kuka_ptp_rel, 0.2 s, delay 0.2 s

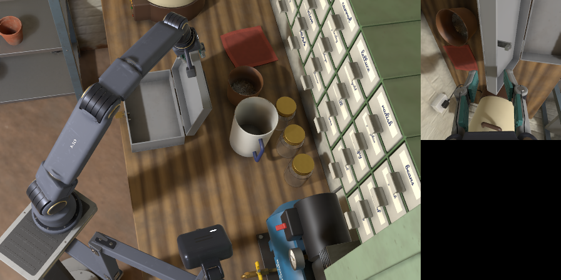R joints 19 32 22 74 -17 57 -43, 669 -59 1137, 35 -6 -94, -68 67 -30, 42. Camera -86 -481 2393, 40 17 -90, 55 -83 9

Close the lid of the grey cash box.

PTP_REL {A1 -1.11, A2 1.34, A3 -1.01, A4 1.72, A5 -1.35, A6 -3.29, A7 1.40}
